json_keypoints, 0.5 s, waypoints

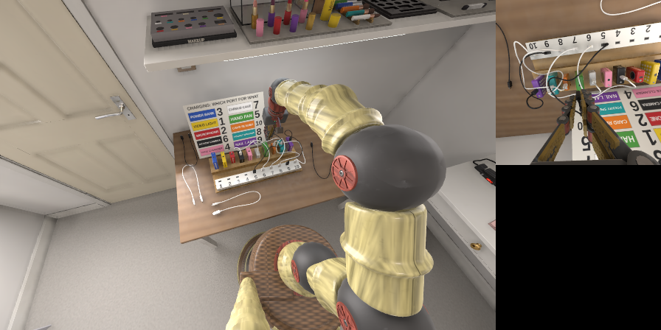R 581 92 205, 19 3 -98, -19 98 -1, 10. Base. Camera 43 193 821, 51 0 -86, 1 -100 0
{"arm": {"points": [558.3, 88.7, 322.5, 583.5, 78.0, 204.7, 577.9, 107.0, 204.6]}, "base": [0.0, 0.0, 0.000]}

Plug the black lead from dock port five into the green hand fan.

{"arm": {"points": [564.1, 96.0, 293.7, 590.7, 92.4, 176.3, 585.5, 112.4, 176.3]}}
